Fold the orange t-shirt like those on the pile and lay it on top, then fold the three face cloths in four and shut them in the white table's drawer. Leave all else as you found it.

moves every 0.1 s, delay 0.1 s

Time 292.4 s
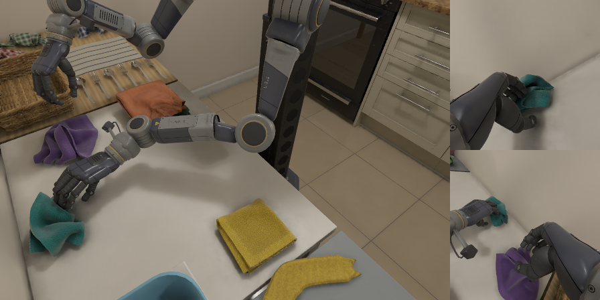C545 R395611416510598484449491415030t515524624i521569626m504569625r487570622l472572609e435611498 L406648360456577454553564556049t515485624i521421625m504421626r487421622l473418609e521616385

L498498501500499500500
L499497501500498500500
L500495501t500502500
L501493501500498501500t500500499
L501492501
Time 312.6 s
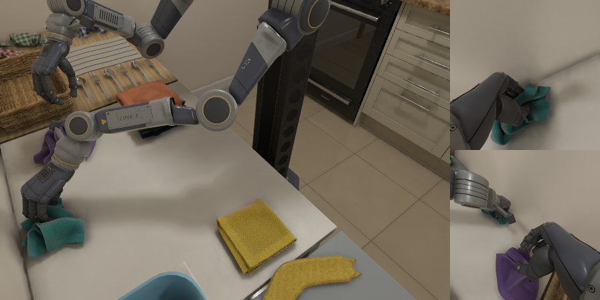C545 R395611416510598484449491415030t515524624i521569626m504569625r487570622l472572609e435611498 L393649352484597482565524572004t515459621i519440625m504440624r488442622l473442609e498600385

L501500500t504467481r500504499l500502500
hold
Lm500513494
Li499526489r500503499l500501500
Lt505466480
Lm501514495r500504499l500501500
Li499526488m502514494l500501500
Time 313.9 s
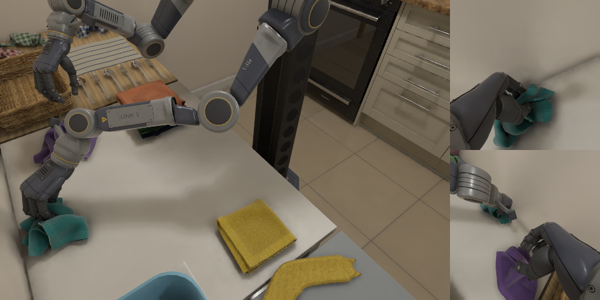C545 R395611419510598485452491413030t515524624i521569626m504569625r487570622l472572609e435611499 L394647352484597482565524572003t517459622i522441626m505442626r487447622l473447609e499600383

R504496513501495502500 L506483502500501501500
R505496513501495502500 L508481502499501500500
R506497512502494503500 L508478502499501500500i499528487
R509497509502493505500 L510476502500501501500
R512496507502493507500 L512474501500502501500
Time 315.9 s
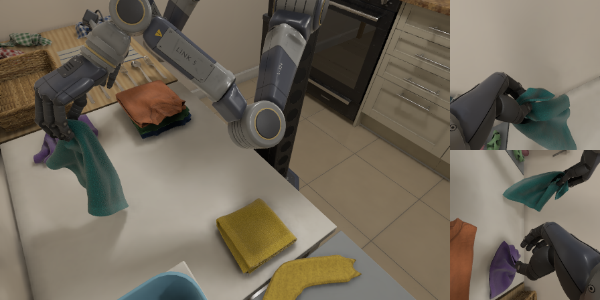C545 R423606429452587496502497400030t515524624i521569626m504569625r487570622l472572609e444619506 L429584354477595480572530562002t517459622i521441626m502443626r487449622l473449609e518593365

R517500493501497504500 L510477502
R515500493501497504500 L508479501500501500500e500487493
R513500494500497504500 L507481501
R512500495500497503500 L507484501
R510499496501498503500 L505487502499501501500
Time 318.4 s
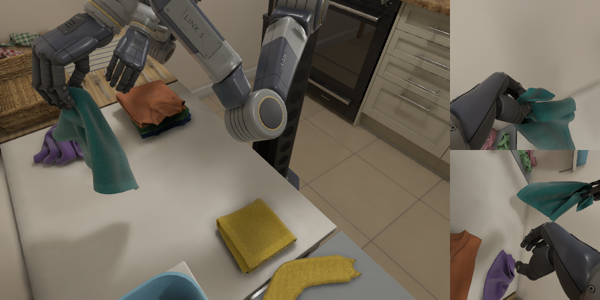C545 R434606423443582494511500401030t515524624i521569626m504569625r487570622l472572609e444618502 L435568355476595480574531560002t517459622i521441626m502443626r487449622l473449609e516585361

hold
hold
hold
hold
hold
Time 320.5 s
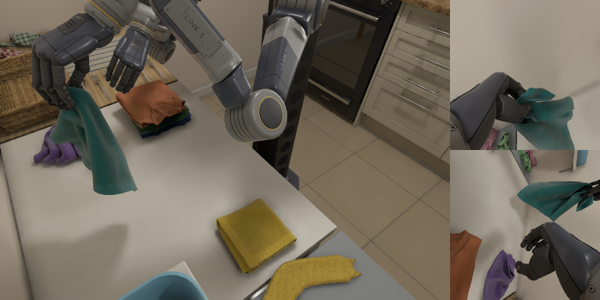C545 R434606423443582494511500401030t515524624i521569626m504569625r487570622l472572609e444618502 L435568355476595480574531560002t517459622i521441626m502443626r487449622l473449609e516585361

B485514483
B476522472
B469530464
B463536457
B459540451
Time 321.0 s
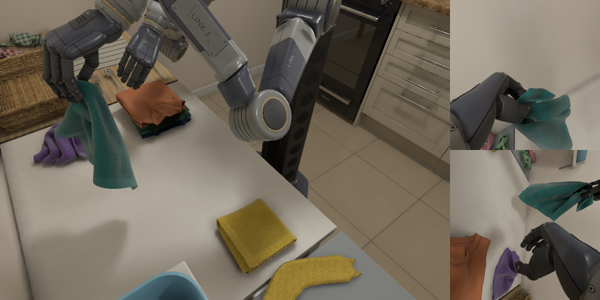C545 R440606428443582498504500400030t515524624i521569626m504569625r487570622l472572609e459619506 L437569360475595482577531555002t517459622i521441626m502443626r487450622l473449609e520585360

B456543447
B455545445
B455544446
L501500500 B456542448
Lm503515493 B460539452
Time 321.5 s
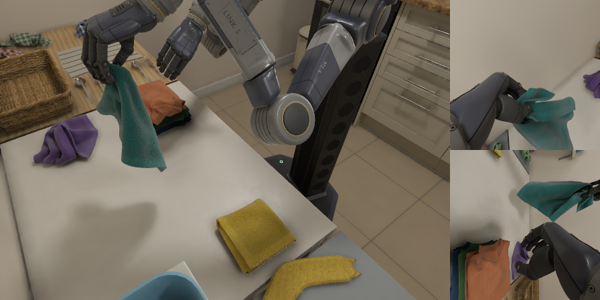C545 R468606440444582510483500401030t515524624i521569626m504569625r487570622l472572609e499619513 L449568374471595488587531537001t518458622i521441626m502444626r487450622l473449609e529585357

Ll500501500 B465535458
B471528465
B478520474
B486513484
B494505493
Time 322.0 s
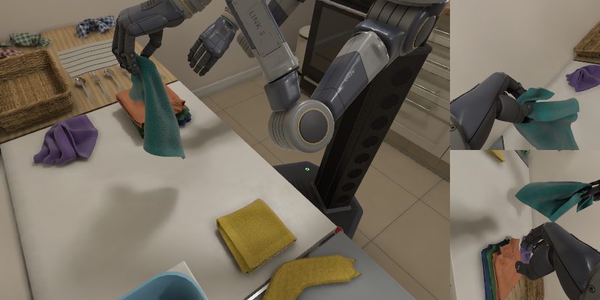C545 R487606444446582519468500405030t515524624i521569626m504569625r487570622l472572609e529618512 L459568382470595492592531524001t519458622i521441627m505444626r488450622l473450609e536585354

hold
R500500502
hold
hold
hold
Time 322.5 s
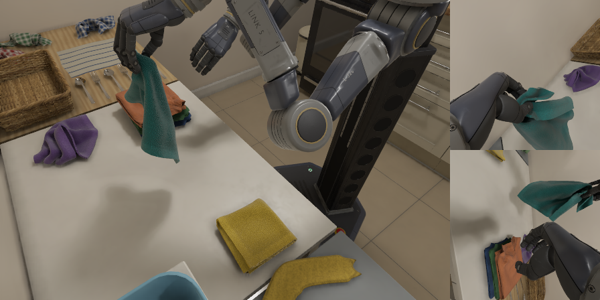C545 R488607446446582519467500406030t515524624i521569626m504569625r487570622l472572609e531619512 L459569383470595492592531523001t519458622i521441627m505444626r488450622l473450609e536585354

hold
hold
hold
L501499501
hold
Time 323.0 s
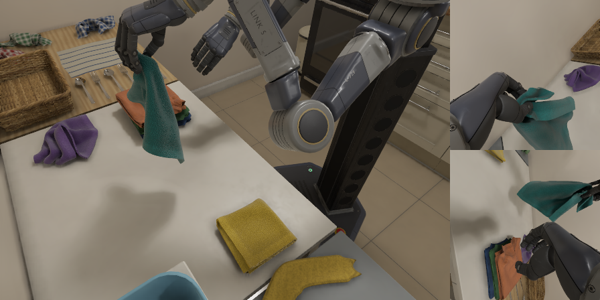C545 R488606445446582519467500406030t515524624i521569626m504569625r487570622l472572609e531619512 L460569383470595493592531523001t519458622i521441627m505444626r488450622l473450609e536585354

hold
hold
hold
hold
hold
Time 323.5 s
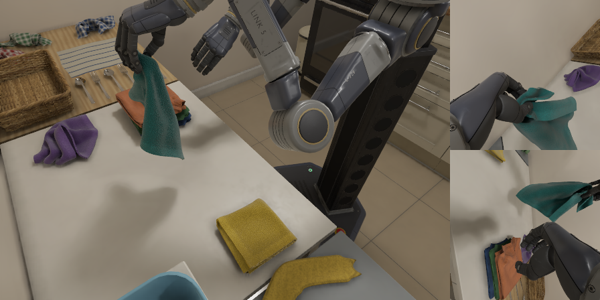C545 R488606445446582519467500406030t515524624i521569626m504569625r487570622l472572609e531619512 L460568383470595493592531523001t519458622i521441627m505444626r488450622l473450609e536585354

hold
hold
hold
hold
hold
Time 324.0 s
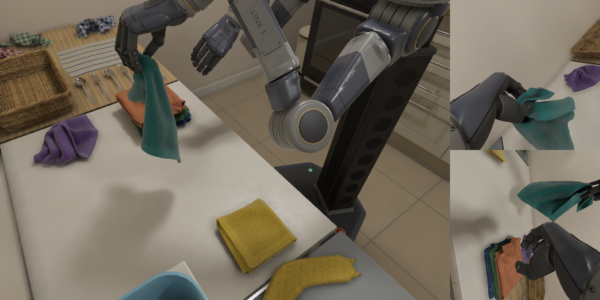C545 R488606445446582519467500406030t515524624i521569626m504569625r487570622l472572609e531619512 L460568383470595493592531523001t519458622i521441627m505444626r488450622l473450609e536585354

hold
hold
hold
hold
hold
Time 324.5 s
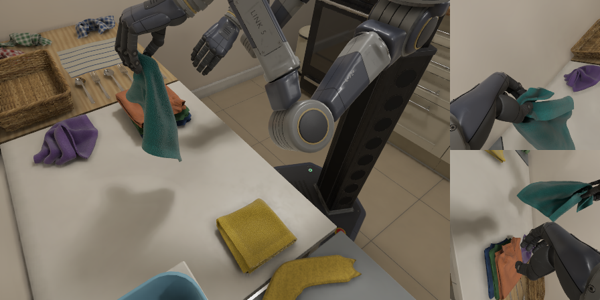C545 R488606445446582519467500406030t515524624i521569626m504569625r487570622l472572609e531619512 L460568383470595493592531523001t519458622i521441627m505444626r488450622l473450609e536585354

hold
hold
hold
hold
hold
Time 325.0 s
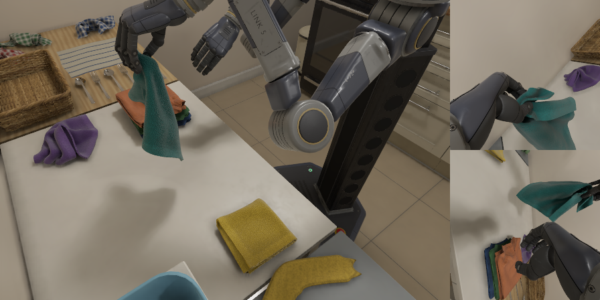C545 R488606445446582519467500406030t515524624i521569626m504569625r487570622l472572609e531619512 L460568383470595493592531523001t519458622i521441627m505444626r488450622l473450609e536585354

hold
hold
hold
hold
hold
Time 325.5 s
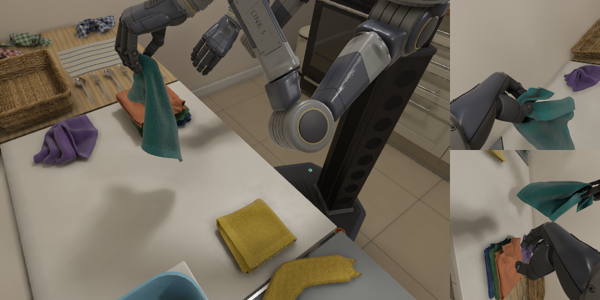C545 R488606445446582519467500406030t515524624i521569626m504569625r487570622l472572609e531619512 L460568383470595493592531523001t519458622i521441627m505444626r488450622l473450609e536585354

hold
hold
hold
hold
hold
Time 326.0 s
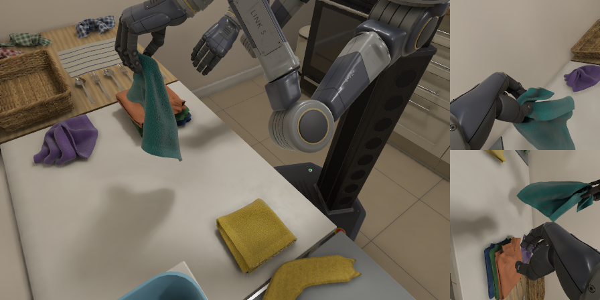C545 R488606445446582519467500406030t515524624i521569626m504569625r487570622l472572609e531619512 L460568383470595493592531523001t519458622i521441627m505444626r488450622l473450609e536585354

R502499497498501497500t500497500i500503500m500503500r500503500l500503500 L503497500
R502499494496502493500t500495500i500505500m500505500r500505500l500505500 L505496498
R502500492495502492500 L506495497
R503500492495502491500 L506495498
R503500492495502491500 L507494498
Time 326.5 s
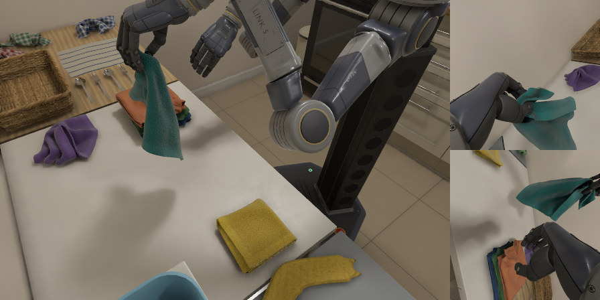C545 R489606443453587516465498406038t515520624i521573626m504573625r487574622l472576609e530618510 L461567382470595493592531523001t519458622i521441627m505444626r488450622l473450609e537584353

R502500491494502491500 L507494497
R502500491494503490500 L507494497500501500500
R502499490494503489500 L508494497
R502500490493503489500 L508494497
R503501489493503489500 L508493497
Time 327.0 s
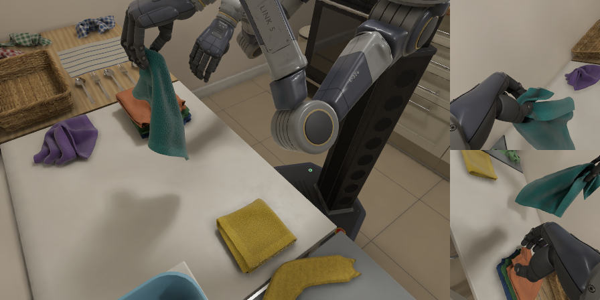C545 R491607437472596508460496408039t515519624i521574626m504574625r487574622l472576609e527616506 L464564380470595493592531522001t519458622i521441627m505444626r488450622l473450609e537583351

R503501489493503488500 L509493497
R502500489492503488500 L509493497
R502500489492503488500 L509493497500501500500
R503501488493503487500 L509493497
R503501488492504487500 L510493497
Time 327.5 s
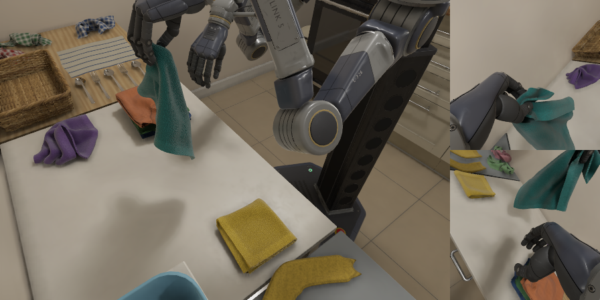C545 R492608430494600495453493412039t515519624i521574626m504574625r487575622l472576609e527616503 L469561378470595493593531521001t519458622i521441627m505444626r488450622l473450609e538582350

R502501487492504487500 L510493497
R502502487492504486500 L510493496
R503502487491504486500 L511493496500501500500
R503502486491503486500 L511493496
R503502486492503486500 L511493496
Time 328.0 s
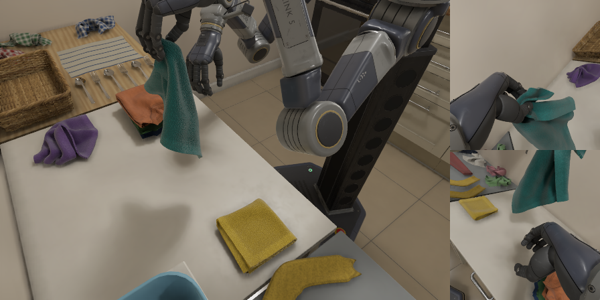C545 R494609422519596479445493417039t515519624i521574626m504574625r487575622l472576609e528617499 L474558376470595494593531521001t519458622i521441627m505444626r488450622l473450609e539581348

R503502486491504486500 L511493496e506493492
R503503487491504485500 L511493496e508491489
R504503486491504485500 L511493496500501500500e508492490
R504503485491504485500 L512494496e508493491
R503503486491504485500 L512494496e508493492
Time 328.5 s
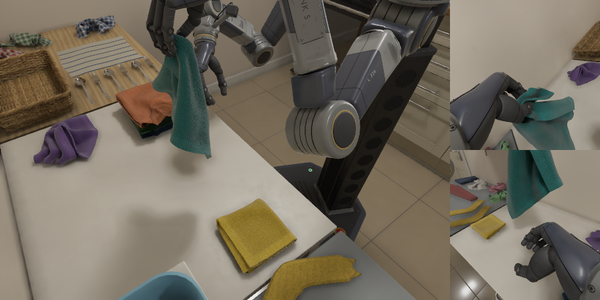C545 R496610413543582462438496421039t515519624i521574626m504574625r487575622l472576609e531619496 L479554373470595494593531520001t519458622i521441627m505444626r488450622l473450609e543577344

R503503486491504486500 L512494497e509494491
R503503486491504486500 L512493497499501501500e510494491
R504504486491504485500 L512494497e510494491
R504503485492504485500 L512494496e510495491
R504503485492504486500 L512494496e511494491
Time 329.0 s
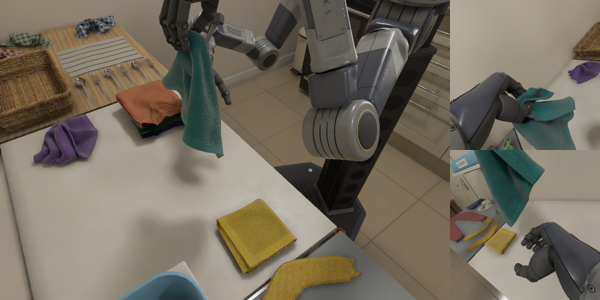C545 R498611404560559446432502426039t515519624i521574626m504574625r487575622l472576609e536622494 L485552370469595493593532519001t519458622i521441627m505444626r488450622l473450609e548574338

R504503486491504486500 L511494496500501501500e512495492
R504504486491504486500 L512494497e512496492
R504504486492504486500 L512494497e511495492
R504504486492504486500 L512495497e512494492
R504503486492504487500 L511495497500501501500e513495493
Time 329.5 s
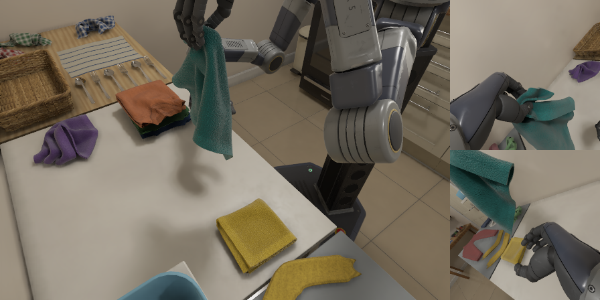C545 R500612394568532434429510431039t515519624i521574626m504574625r487575622l472576609e541624492 L491549367468594494593533518001t519458622i521441627m505444626r488450622l473450609e555571334

R505503486492503487500 L511495497e514495493
R505503487493503487500 L512495497e512496494
R504503487493504488500 L511495497e512495494
R504503487493504488500 L510496498499500501500e513496494
R505504488493503489500 L511496498e513498494
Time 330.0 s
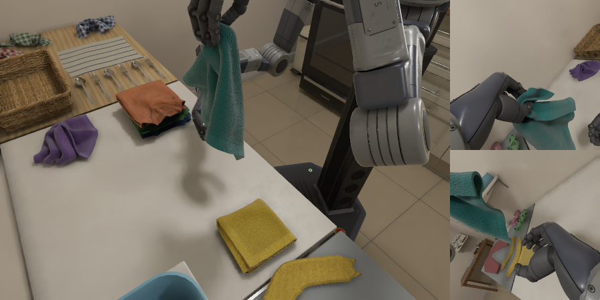C545 R502613386568504427428518433039t515519624i521574626m504574625r487575622l472576609e545625490 L497547365467594494593534517001t519458622i521441627m505444626r488450622l473450609e562568330

R504503488493503489500 L511496498500501500500e513496495
R504503488493503489500 L510496498e513496495
R505502489494503490500 L509496497500500501500e513497496
R504502490495503490500 L509496498e513497496
R504502490495502491500 L509497499e513497496
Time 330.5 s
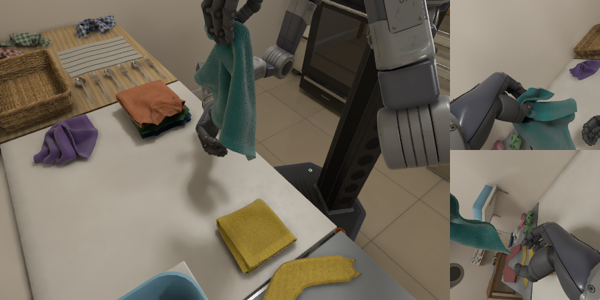C545 R504614378562481424428525435039t515519624i521574626m504574625r487575622l472576609e549626487 L502545363466594494592535517001t519458622i521441627m505444626r488450622l473450609e569565327

R504502491494502491500 L509497499e514496496
R503501491495502492500 L508497499500501501500e514498497
R503502492496502493500 L507497499e511499498
R503500496497502496500 L505498499e507499499
R502500500499501498500
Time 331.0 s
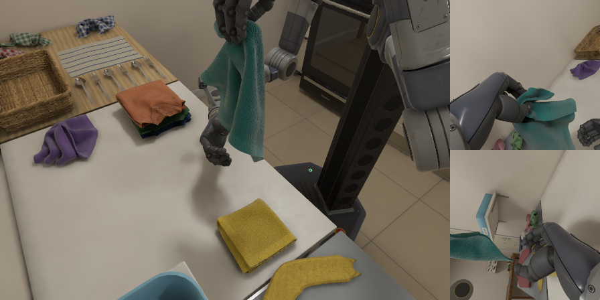C545 R505615373555464425430530435039t515519624i521574626m504574625r487575622l472576609e551626484 L506544361465593494592536516001t519458622i521441627m505444626r488450622l473450609e576564325

hold
R500499501
hold
hold
hold
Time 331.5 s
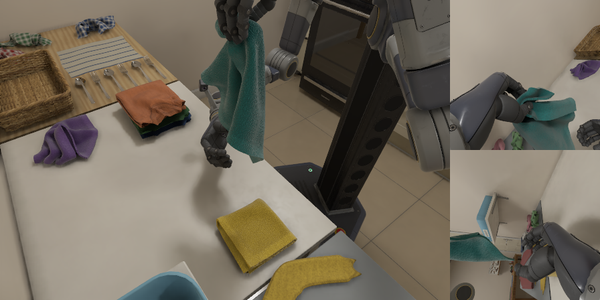C545 R505615372554463425430531435039t515519624i521574626m504574625r487575622l472576609e551626484 L506544361465593494592536516001t519458622i521441627m505444626r488450622l473450609e577563325

hold
hold
hold
hold
hold
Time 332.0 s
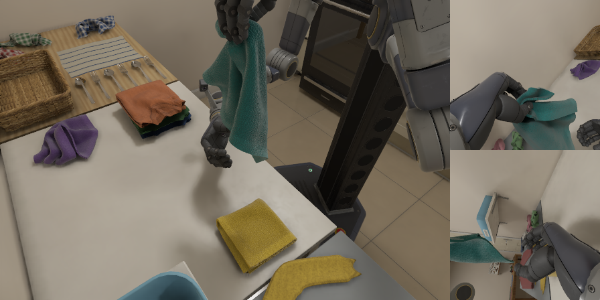C545 R505615372554463425430530435039t515519624i521574626m504574625r487575622l472576609e551626484 L506544361465593494592536516001t519458622i521441627m505444626r488450622l473450609e577563325

hold
hold
hold
hold
hold
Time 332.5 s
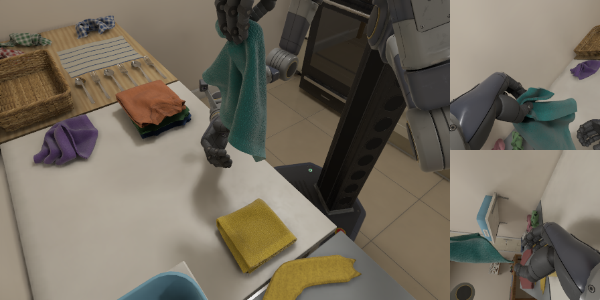C545 R505615372554463425430531435039t515519624i521574626m504574625r487575622l472576609e551626484 L506544361465593494592536516001t519458622i521441627m505444626r488450622l473450609e577563325

R503498500499500502500
R504497498498501503500
R505496496496501504500
R506495495496501505500
R508494494496501506500
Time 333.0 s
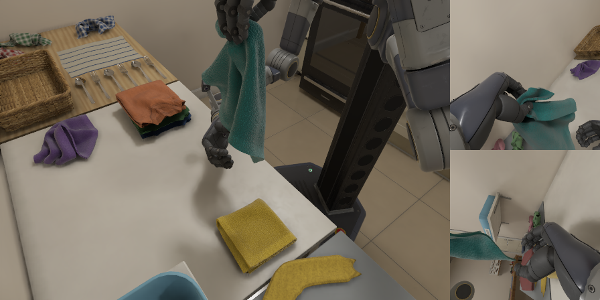C545 R506614371555462425429526435039t515519624i521574626m504574625r487575622l472576609e552626483 L506544361465593494592536516001t519458622i521441627m505444626r488450622l473450609e577563325

R508494493495502506500
R509493492494502507500
R510493492494502507500
R510493491496501505500
R510494491498500503500
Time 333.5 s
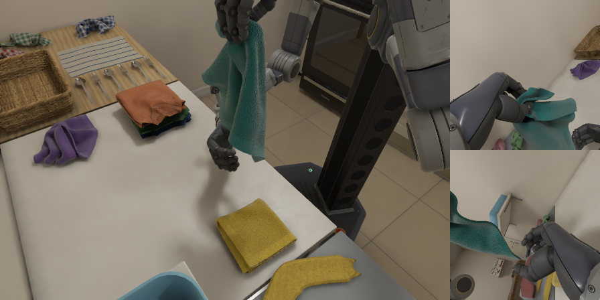C545 R511611366557462427424510435039t515519624i521574626m504574625r487575622l472576609e553625479 L506544361465593494592536516001t519458622i521441627m505444626r488450622l473450609e577563325

R509493491
R509493491
R509494491
R508495492
R506496494
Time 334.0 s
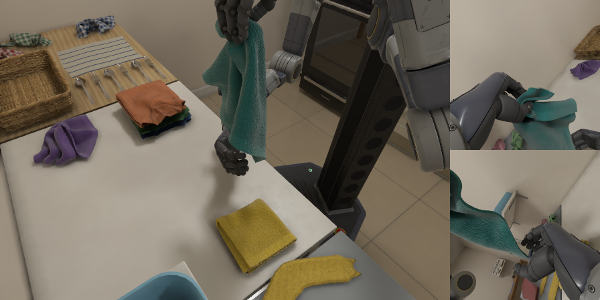C545 R515608361558463428424507435039t515519624i521574626m504574625r487575622l472576609e554624476 L506544361465593494592536516001t519458622i521441627m505444626r488450622l473450609e577563325

R505496496
R503497498
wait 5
R501499502
hold
hold
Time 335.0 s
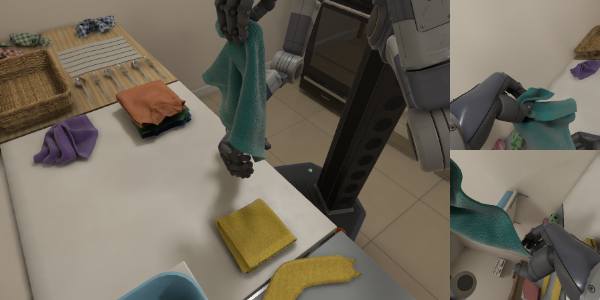C545 R517607358558463428424507435039t515519624i521574626m504574625r487575622l472576609e554624475 L506544361465593494592536516001t519458622i521441627m505444626r488450622l473450609e577563325

Rt500504500i500495500m500496500r500495500l500497500
Rt500505500i500494500m500495500r500494500l500496500
Rm500495500l500496500
Rt500504500i500494500m500495500r500494500l500495500
Rt500503500i500494500m500495500r500494500l500495500
Rt500503500i500494500m500495500r500494500l500495500
